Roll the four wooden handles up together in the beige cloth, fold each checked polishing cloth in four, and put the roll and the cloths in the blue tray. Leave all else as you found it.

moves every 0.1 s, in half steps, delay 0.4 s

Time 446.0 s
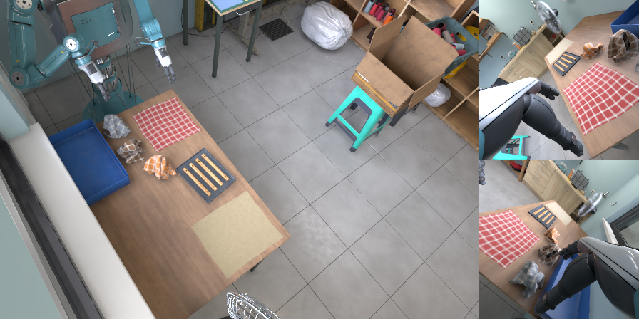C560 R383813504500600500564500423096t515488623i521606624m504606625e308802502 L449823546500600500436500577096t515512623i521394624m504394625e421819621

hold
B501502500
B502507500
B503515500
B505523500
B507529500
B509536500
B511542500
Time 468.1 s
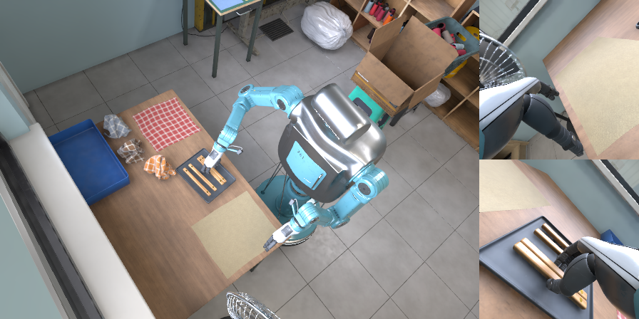C560 R513870441500600500430500429027t515525624i521567625m504567625e555829527 L586853352500600500578500562096t515512623i521394624m504394625e658852381

R500496500i499484495
hold
R500500500
R503496495
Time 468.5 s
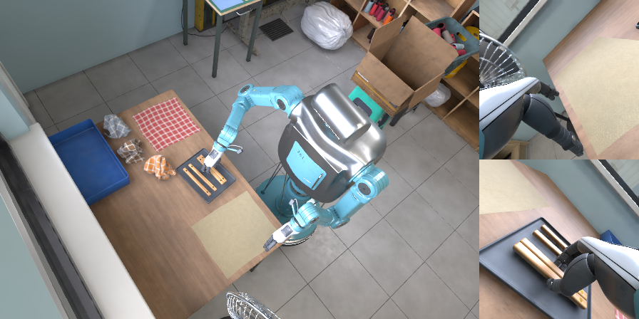C560 R513869441500600500430500429026t515525624i522566625m504566625e555828527 L586853352500600500578500562096t515512623i521394624m504394625e658852381

R506484483
R508474472500502500500
R509470466t503526492
R512470462500502500500
R511472460
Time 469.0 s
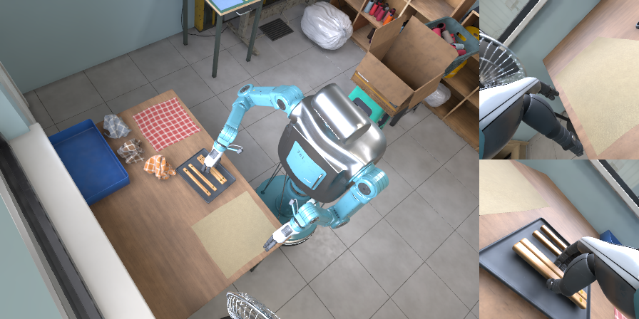C560 R514868441500600500430500429026t515525624i521566625m505566625e554829526 L586853352500600500578500562096t515512623i521394624m504394625e658852381

R512478458500504500500m500491497
R512486454
R514492447500502500500
R515496441500504500500
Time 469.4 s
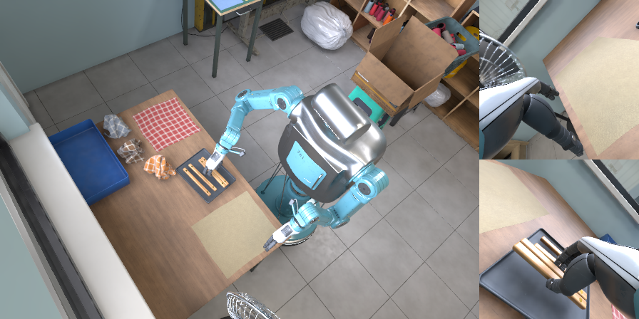C560 R516862433500600500429500430026t516525624i521566625m505566625e551832517 L586853352500600500578500562096t515512623i521394624m504394625e658852381

R518498436
R519500432499504502500
R519500427
R521502424500504500500
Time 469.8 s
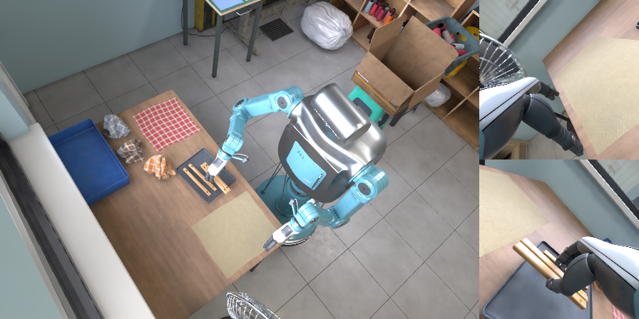C560 R519859423500600500427500432026t516525624i521566625m504566625e549837504 L586853352500600500578500562096t515512623i521394624m504394625e658852381

R522502422500504500500
R521502421500504500500
R521500421498504499500
R521502424498504499500
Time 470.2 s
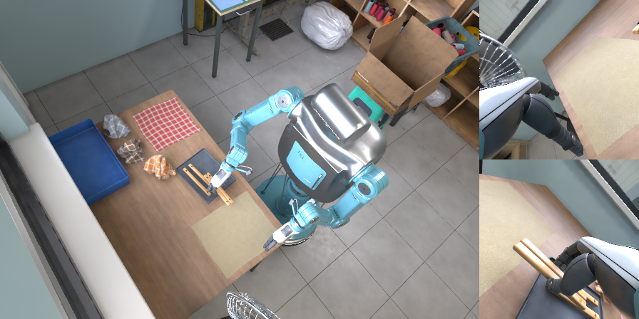C560 R523859407500600500425500434026t516525624i521566625m504566625e550841488 L586853352500600500578500562096t515512623i521394624m504394625e658852381

R522502427499504502500e494482437
R520502430e488476443
R517502435500504500500e500482446
R518504441498504499500
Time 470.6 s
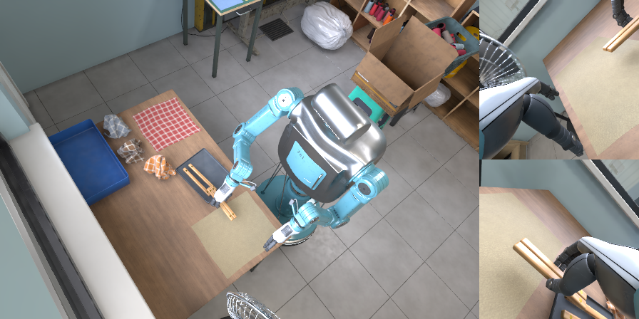C560 R527860390501600500423501436026t516525624i521566625m504566625e552841471 L586853352500600500578500562096t515512623i521394624m504394625e658852381

R517504447
R513506452
R513508456500502500500
R513516461
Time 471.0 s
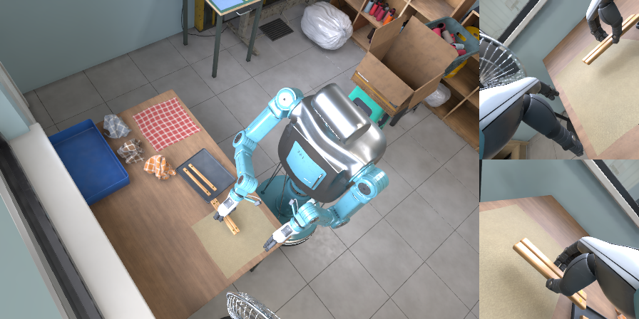C560 R531860376500600501421501439026t516525624i521566625m504566625e552836458 L586853352500600500578500562096t515512623i521394624m504394625e658852381

R513522463
R511526467e498486480
R508522472e491484485
Re493492493
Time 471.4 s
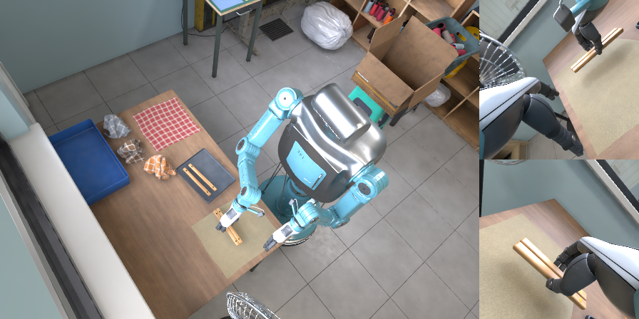C560 R534862365500600501420501440026t516525624i521566625m504566625e555834450 L586853352500600500578500562096t515512623i521394624m504394625e658852381

R502502497
hold
hold
hold
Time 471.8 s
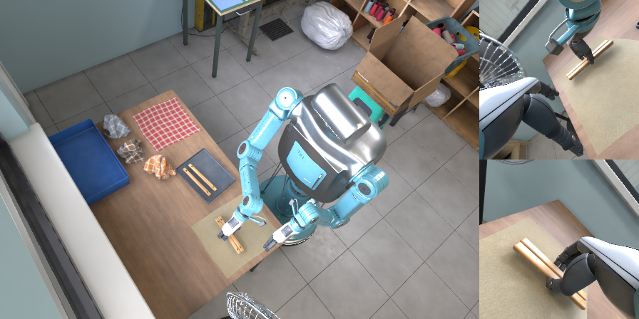C560 R536867359500600501420501440026t516525624i521566625m504566625e555832446 L586853352500600500578500562096t515512623i521394624m504394625e658852381

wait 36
R500502500
R500506500
R500508500500498500500
R500508500
R500508500
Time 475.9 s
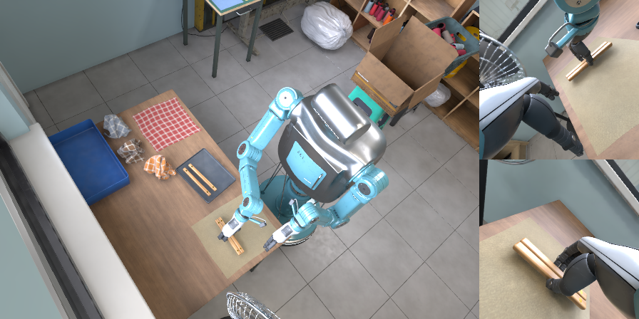C560 R536867359500600500420500440026t516525624i521566625m504566625e555832446 L586853352500600500578500562096t515512623i521394624m504394625e658852381

R500508500
R500506500
R500506500
R500508500
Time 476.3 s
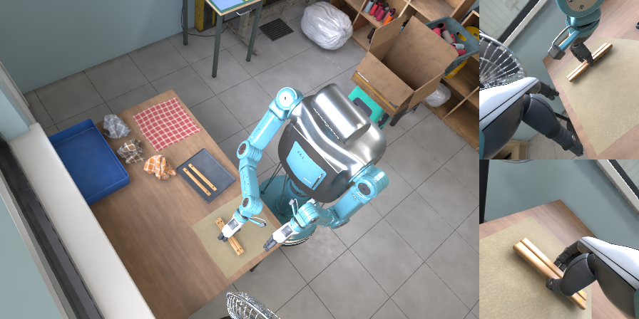C560 R536869359500600500421500439026t516525624i521566625m504566625e555832447 L586853352500600500578500562096t515512623i521394624m504394625e658852381

R500508500499498502500
R500508500
R499506502
Rt502527491i499483494m500490496
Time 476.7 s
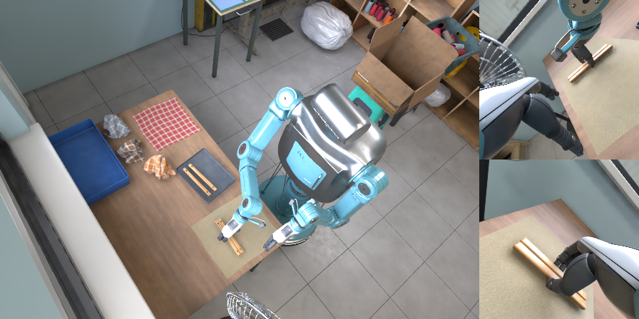C560 R536871359500600500421500439026t516525624i521566625m504566625e555833447 L586853352500600500578500562096t515512623i521394624m504394625e658852381

hold
R500500500
hold
hold
hold
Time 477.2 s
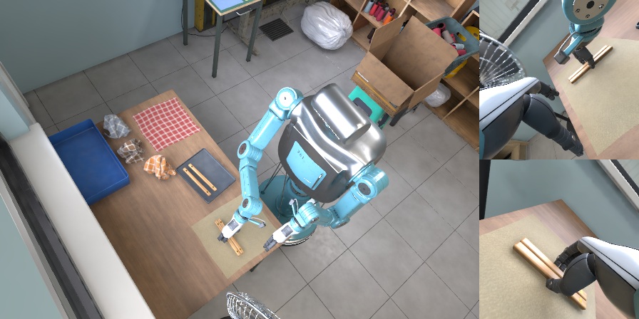C560 R536871359499600500421499438026t516525624i521566625m504566625e555833447 L586853352500600500578500562096t515512623i521394624m504394625e658852381

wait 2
R499500502501502498500
Rt501522494i500487496m500494498
Rt500507498i500499499m500502499
R500498500t500495500i500508500m500509500
Rt500492500i500510500m500510500
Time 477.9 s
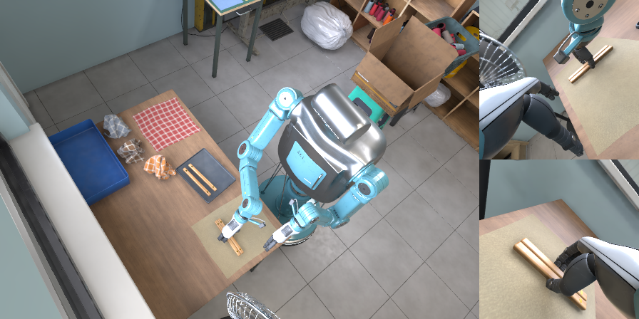C560 R536871359500600500421500439026t516525624i521566625m504566625e555833447 L586853352500600500578500562096t515512623i521394624m504394625e658852381

Rt500491500i500509500m500508500
Rt500495500i500504500m500503500
hold
Ri500499500
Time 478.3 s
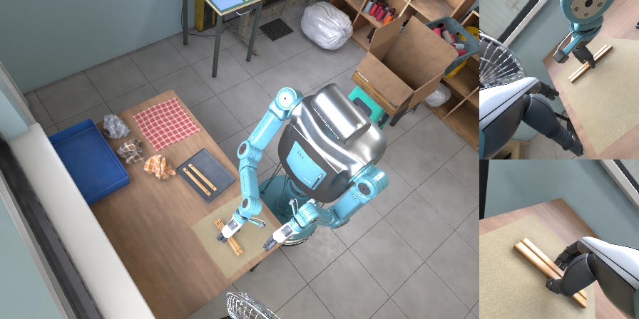C560 R536871359500600500421500439036t515522624i521573625m504574625e555833447 L586853352500600500578500562096t515512623i521394624m504394625e658852381

hold
R500498500t500497500i500502500m500503500
R500480500t500492500i500508500m500508500
R500460500t500492500i500509500m500509500
R497460505500498500500m500506500
R493470512
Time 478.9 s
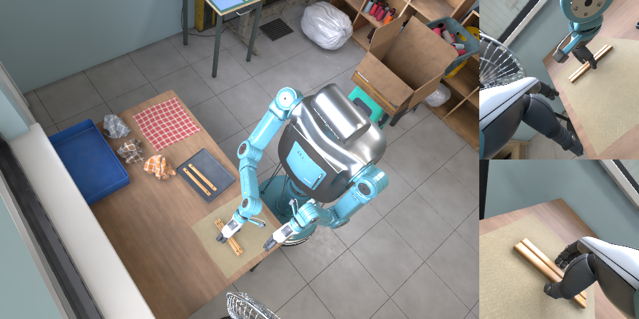C560 R536871359500600500421500439046t515516624i521577625m504577625e555833447 L586853352500600500578500562096t515512623i521394624m504394625e658852381

R485476528500498500500
R476478546
R467482564500498500500
R461488575500496500500
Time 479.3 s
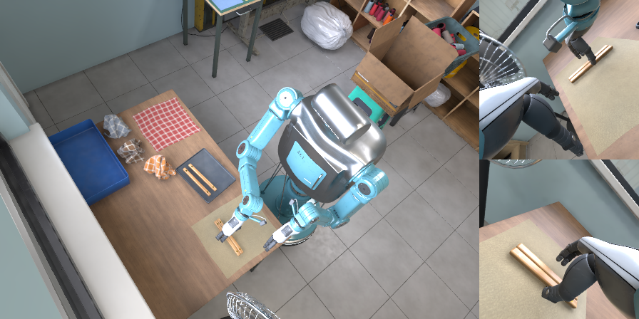C560 R535863360500600500421500438062t515509624i521586625m504586625e554832447 L586853352500600500578500562096t515512623i521394624m504394625e658852381

R459494578500496500500e468508574
R460498576e470504575
R459500578501496498500
R458502580
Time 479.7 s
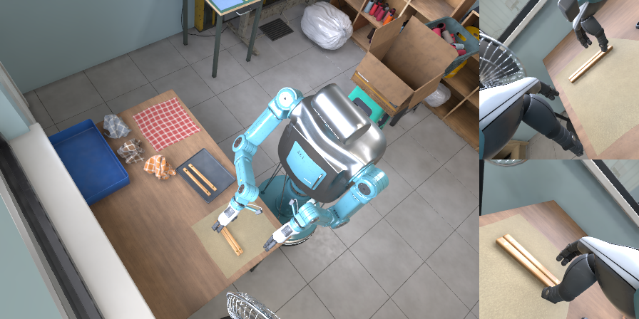C560 R529859373500600499423499437062t515508624i521586625m504586625e548834459 L586853352500600500578500562096t515512623i521394624m504394625e658852381

R455500580500496500500
R455500580500496500500
R459500578500496500500
R461502575500496500500
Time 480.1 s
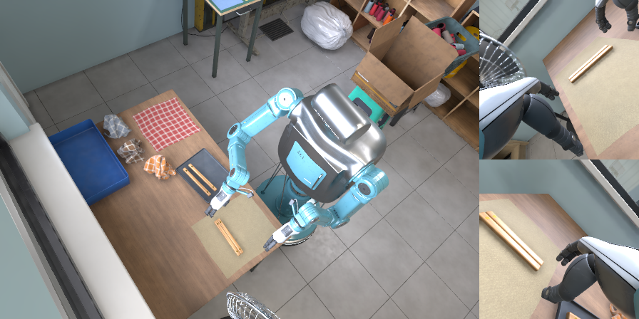C560 R520859390500600500424500435062t515508624i521586625m504586625e543835476 L586853352500600500578500562096t515512623i521394624m504394625e658852381

R462502568501496498500
R464502562501496498500
R465500556502496501500
R469502549
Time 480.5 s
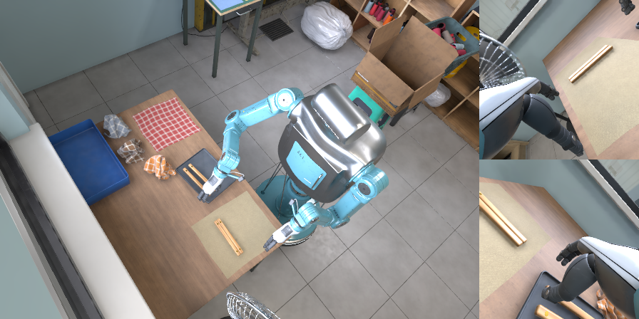C560 R511859407500600499427499432062t515508624i521586625m504586625e540833493 L586853352500600500578500562096t515512623i521394624m504394625e658852381

R475508544500498500500
R476516539
R479526534500498500500
R482532529
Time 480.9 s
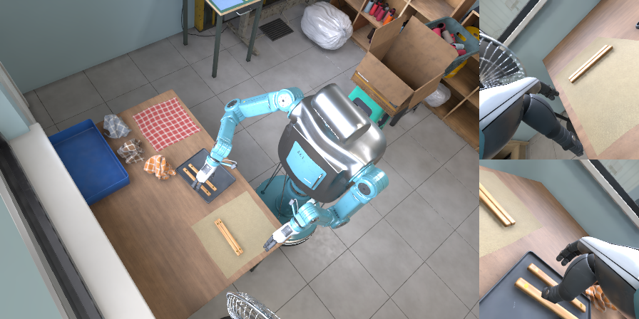C560 R504860419500600500428500430062t515508624i521586625m504586625e539828505 L586853352500600500578500562096t515512623i521394624m504394625e658852381

R488520519
R496508507
hold
hold
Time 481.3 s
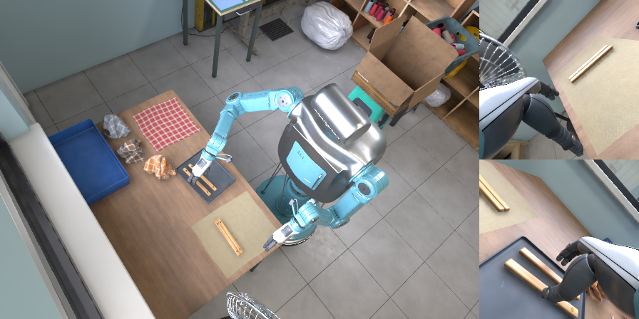C560 R499865427500600500429500429062t515508624i521586625m504586625e540826512 L586853352500600500578500562096t515512623i521394624m504394625e658852381

hold
R501504498
R501508498
R501512498
R500512500
R500512500500498500500
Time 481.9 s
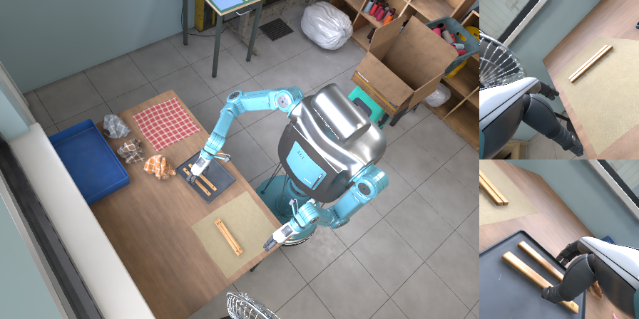C560 R499866427500600500429500429062t515508624i521586625m504586625e541826513 L586853352500600500578500562096t515512623i521394624m504394625e658852381

R501512498
R501512498
R501510498
hold
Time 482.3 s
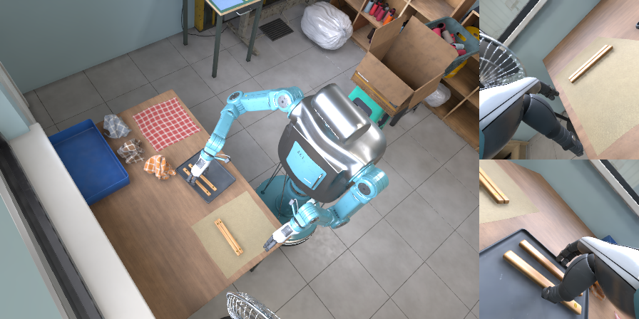C560 R499868427500600500429500429062t515508624i521586625m504586625e541827513 L586853352500600500578500562096t515512623i521394624m504394625e658852381

R500504500
hold
hold
R499504502503500499500t500505500i500497500m500498500
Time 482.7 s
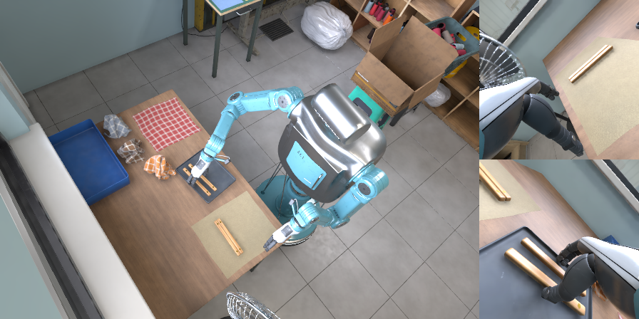C560 R499870427500600500430500429062t515508624i521586625m504585625e542828513 L586853352500600500578500562096t515512623i521394624m504394625e658852381

R499504502504502498500t500507500i500495500m500495500
Ri500495500
Rt500505500i500495500m500495500
Rt500504500i500495500m500496500
Ri500495500m500496500
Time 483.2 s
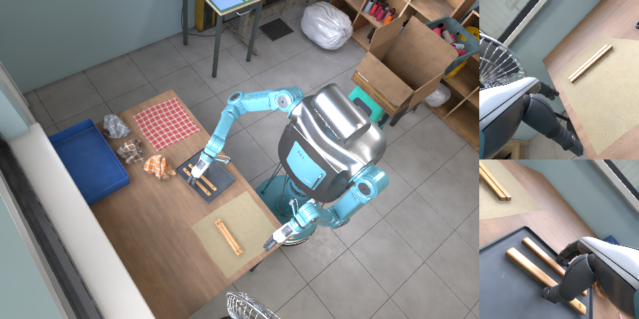C560 R499870427500600500430500429058t515510624i521584625m504583625e542828512 L586853352500600500578500562096t515512623i521394624m504394625e658852381

Rt500504500i500495500m500496500
Ri500495500m500496500
Rt500504500i500495500m500496500
Rt500504500i500495500m500496500
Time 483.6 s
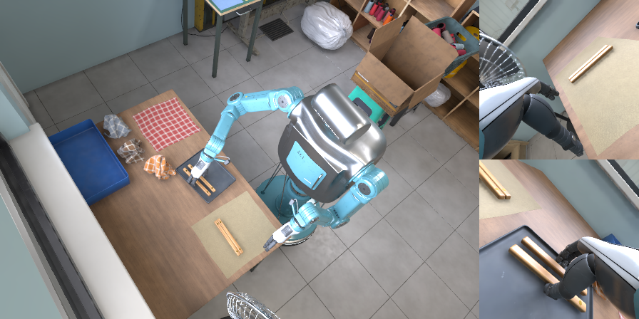C560 R499870427501600501429501429047t515516624i521580625m504577625e542828512 L586853352500600500578500562096t515512623i521394624m504394625e658852381

Ri500495500m500496500
Rt500504500i500495500m500496500
Rt499504500i500494500m500496500
Rt499504500i500494500m500496500
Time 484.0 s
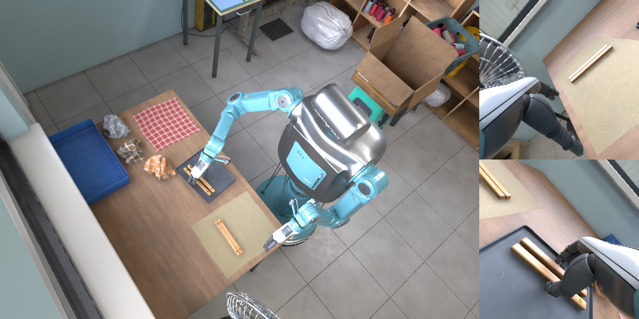C560 R499870427501600501429501429038t516521624i521575625m504572625e542828512 L586853352500600500578500562096t515512623i521394624m504394625e658852381

Rt500499500i500494500m500501500
Ri500493500m500501500
Rt500499500i500493500
Ri500491499
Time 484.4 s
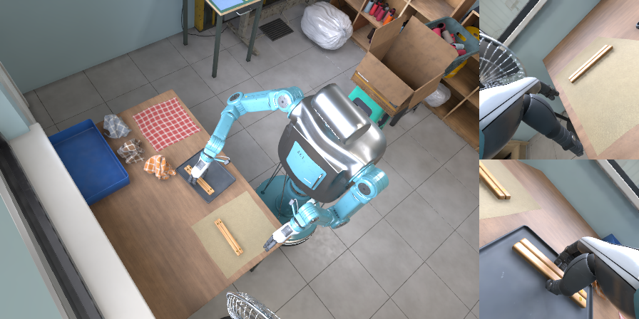C560 R499870427501600501429501429031t515524624i521572626m504569625e542828512 L586853352500600500578500562096t515512623i521394624m504394625e658852381

Rt500503500i500495499m500499500
Rt501512498i500491497m500497499
Rt502522494i499486495m500494498
Rt502527491i499481493m500492497
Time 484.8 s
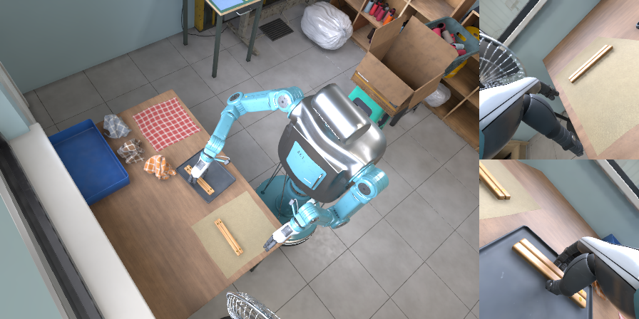C560 R499870427500600501429501429031t515522625i521568627m504569625e542828512 L586853352500600500578500562096t515512623i521394624m504394625e658852381

hold
Ri499479493m501492497
Rt503525492
R502496501
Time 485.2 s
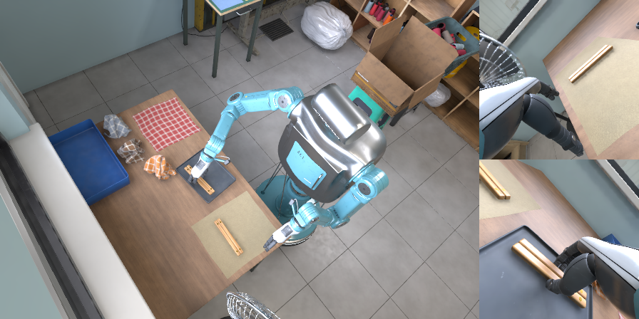C560 R499870427501600501429501429027t515525624i521566626m504568625e542828512 L586853352500600500578500562096t515512623i521394624m504394625e658852381

R502480501500498500500e491488506
R500466500i499480493e487484506
R499464497499500502500m500492498e489488503
R503470492
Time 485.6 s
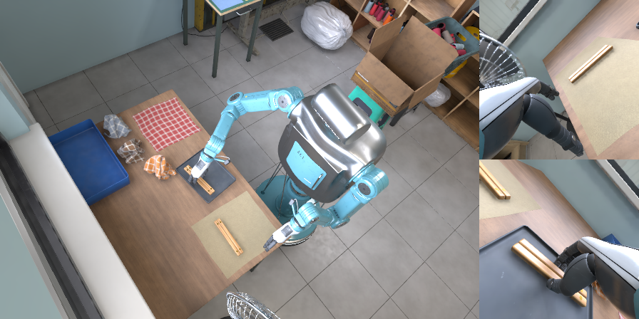C560 R499870427501600501429501429026t515526624i521566626m504567625e542828512 L586853352500600500578500562096t515512623i521394624m504394625e658852381

R511474479498502499500
R518478464498502499500m500492497
R524480449500502500500
R531484442500504500500
